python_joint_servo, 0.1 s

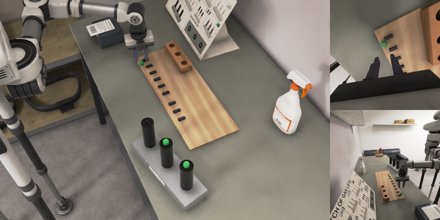R joints -76 90 97 106 91 83 -108, 684 195 74, -1 0 -100, 98 -20 -1, 30. Torso joints 658. Base. Camera 318 -953 1209, 23 58 -78, 91 -42 -4
arm.servo_j([-1.335, 1.579, 1.694, 1.853, 1.593, 1.455, -1.891])
arm.gripper.move(0.030)
torso.move(0.658)
base.move(0.000, 0.000, 0.000)

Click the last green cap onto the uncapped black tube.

arm.servo_j([-1.339, 1.548, 1.735, 1.795, 1.631, 1.420, -1.838])
